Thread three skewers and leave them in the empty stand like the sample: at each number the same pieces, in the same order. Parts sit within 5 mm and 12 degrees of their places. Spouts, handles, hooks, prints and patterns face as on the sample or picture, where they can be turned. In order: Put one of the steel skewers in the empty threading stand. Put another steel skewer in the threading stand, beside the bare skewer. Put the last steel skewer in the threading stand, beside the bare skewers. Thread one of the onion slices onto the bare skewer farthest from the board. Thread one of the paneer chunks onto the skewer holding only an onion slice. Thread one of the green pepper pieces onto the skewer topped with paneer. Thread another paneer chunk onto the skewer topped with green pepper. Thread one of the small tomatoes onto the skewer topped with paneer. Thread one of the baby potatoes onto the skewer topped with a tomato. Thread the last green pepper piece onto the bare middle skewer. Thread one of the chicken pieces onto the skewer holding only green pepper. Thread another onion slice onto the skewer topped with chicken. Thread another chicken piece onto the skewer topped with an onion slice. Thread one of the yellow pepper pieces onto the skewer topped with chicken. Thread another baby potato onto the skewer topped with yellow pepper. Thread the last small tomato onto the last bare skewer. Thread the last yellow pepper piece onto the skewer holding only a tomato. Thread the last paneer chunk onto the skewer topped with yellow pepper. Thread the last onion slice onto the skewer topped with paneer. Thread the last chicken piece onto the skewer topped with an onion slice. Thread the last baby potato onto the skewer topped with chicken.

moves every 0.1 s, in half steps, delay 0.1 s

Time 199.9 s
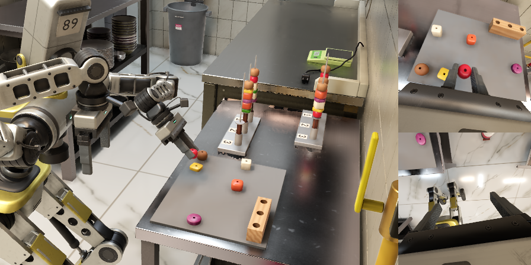C528 R447638474500600500487500401110e384598444 L504679559568571480471500404029e475657640

L531424573
L531426575
L532428577
L532428577
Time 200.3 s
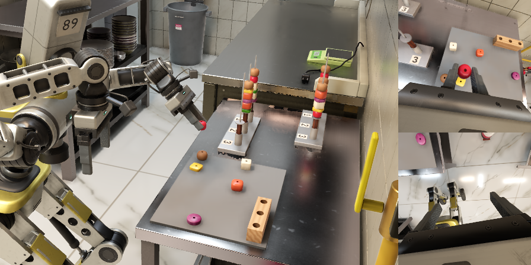C528 R447638475500600500487500401110e384598444 L510662574568571480471500404029e469650652

L532428577500500500500
L532430577
L532430577
L535430577
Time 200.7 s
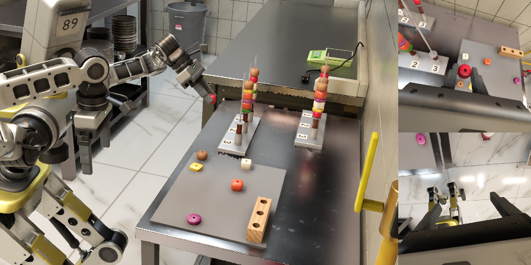C528 R447638475500600500487500401110e384598444 L517647591568571479471500404029e462645661

L541434577
L546440574
L550448566
L547462552
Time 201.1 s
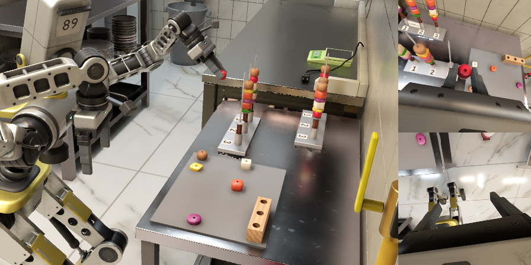C528 R447638475500600500487500401110e384598444 L525632607567571479471500404029e459641664

L539478537
L523490519
hold
hold
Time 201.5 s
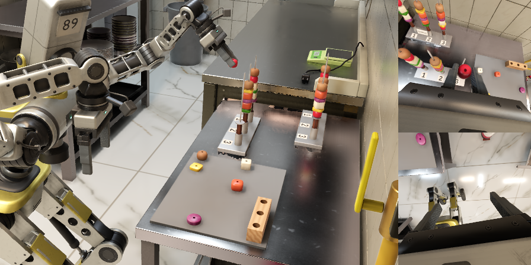C528 R447638475500600500487500401110e384598444 L533627615567571479471500404029e460639662

hold
L529502492
L555504483
L553508481
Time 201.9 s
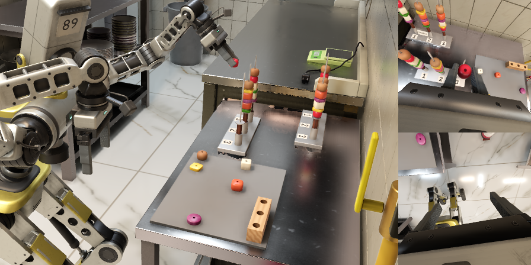C528 R447638475500600500487500401110e384598444 L535627615568571480471500404029e461639661

L532508489
L514512497
L504514498
L500518500
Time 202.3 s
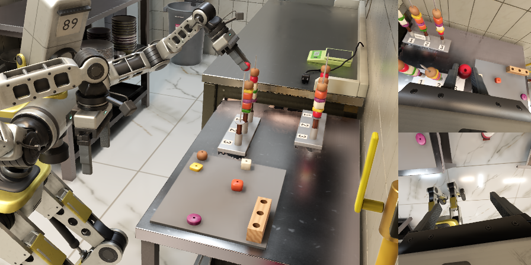C528 R447638475500600500487500401110e384598444 L543629612567571480471500404029e465638657

L499522501
L500538500e488514516
L500552500
L501572501
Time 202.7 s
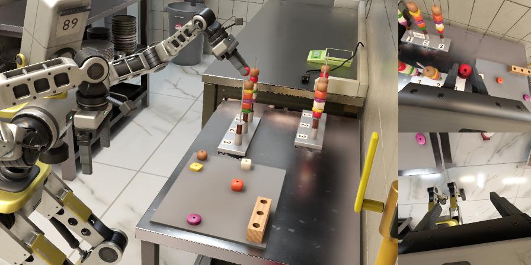C528 R447638475500600500487500401110e384598444 L543634612568570480471500404029e463641659

L501584501
L500590500
L500590500
L501592501
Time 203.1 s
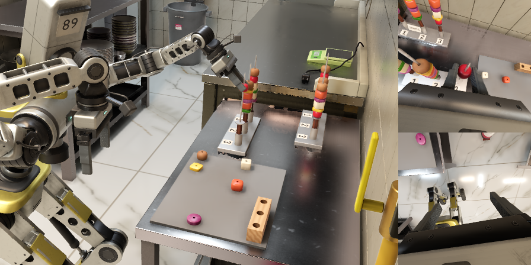C528 R447638475500600500487500401110e384598444 L543649612568570480471500404029e459648664

L501592501
L500592500
L500588500
L500568500
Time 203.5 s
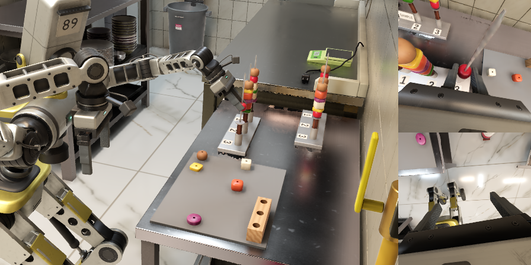C528 R447638475500600500487500401110e384598444 L543667612568570480471500404029e455654667

L500546500
L500524500
hold
hold
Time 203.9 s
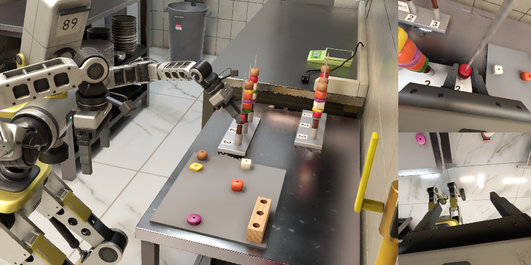C528 R447638475500600500487500401110e384598444 L543676612568570480471500404029e453657668

L500506500
L500502500500500503515
L500500500
hold
hold
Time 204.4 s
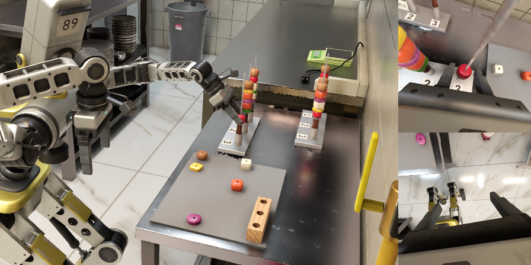C528 R447638475500600500487500401110e384598444 L543676612568571480471500404044e453657668

L496498502
L475500506
L449500513
L424502511500502500500
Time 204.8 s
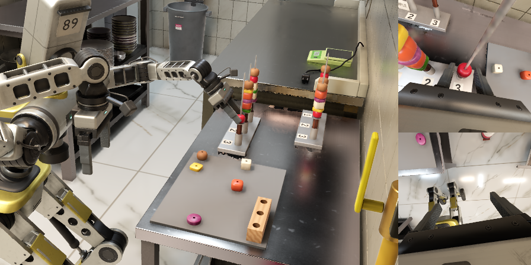C528 R447638474500600500487500401110e384598444 L541676613568571480471500404044e452657669

L412508500500504500503
L420514466500508500500
L436522431499510501500
L449526411499512501500e528510482
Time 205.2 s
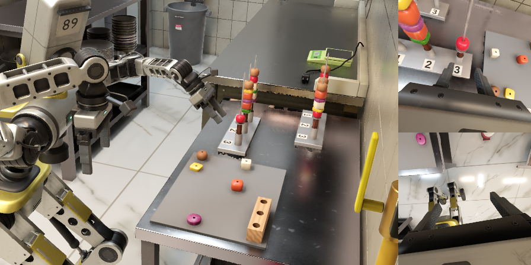C528 R447638475500600500487500401110e384598444 L525677612568570478469500405047e441654676

L457526402500514500500e542514476
L462526401500514500500
L463526402500512500500
L465524406500510500500
